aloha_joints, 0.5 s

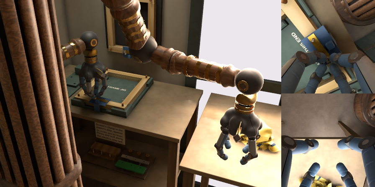R joints -17 39 113 114 145 95 25, 267 -607 137, 0 0 -100, 63 77 0, 65, tips 0 -42 179, 42 0 179, 0 42 179, -42 0 179. L joints -33 -10 13 110 2 -100 38, 441 123 73, 0 0 -100, -95 -30 0, 16, tips 0 18 178, 18 0 179, 0 -18 179, -18 0 179. Torso joints 604. Base. Camera -626 -723 895, 75 41 -52, 48 -88 -1
[-0.574, -0.178, 0.219, 1.918, 0.038, -1.745, 0.667, 0.08, 0.000, 0.018, 0.178, 0.018, 0.000, 0.179, 0.000, -0.018, 0.179, -0.018, 0.000, 0.179, -0.298, 0.677, 1.964, 1.986, 2.522, 1.664, 0.428, 0.33, 0.000, -0.042, 0.179, 0.042, 0.000, 0.179, 0.000, 0.042, 0.179, -0.042, 0.000, 0.179, 0.604, 0.000, 0.000, 0.000]

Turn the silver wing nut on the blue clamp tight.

[-0.653, -0.185, 0.282, 1.911, 0.048, -1.729, 0.349, 0.08, 0.000, 0.018, 0.178, 0.018, 0.000, 0.179, 0.000, -0.018, 0.179, -0.018, 0.000, 0.179, -0.298, 0.677, 1.964, 1.987, 2.522, 1.664, 0.428, 0.33, 0.000, -0.042, 0.179, 0.041, 0.000, 0.179, 0.000, 0.042, 0.179, -0.042, 0.000, 0.179, 0.604, 0.000, 0.000, 0.000]
